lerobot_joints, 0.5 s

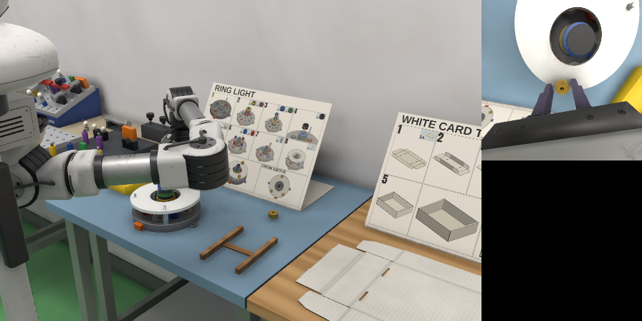R joints 56 92 -84 113 -86 94 -150, 693 4 77, 0 0 -100, -47 88 0, 35. Torso joints 594. Base. Camera -219 -927 668, 72 58 -38, 62 -78 -2
{"j1.pos": 56.3, "j2.pos": 92.2, "j3.pos": -84.5, "j4.pos": 113.5, "j5.pos": -86.0, "j6.pos": 94.1, "j7.pos": -150.4, "grip.pos": 32, "t1.pos": 594.0, "forward.pos": 0.0, "left.pos": 0.0, "turn_left.pos": 0.0}

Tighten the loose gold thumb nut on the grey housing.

{"j1.pos": 56.2, "j2.pos": 92.6, "j3.pos": -84.8, "j4.pos": 113.3, "j5.pos": -85.8, "j6.pos": 93.7, "j7.pos": -138.5, "grip.pos": 0, "t1.pos": 594.0, "forward.pos": 0.0, "left.pos": 0.0, "turn_left.pos": 0.0}
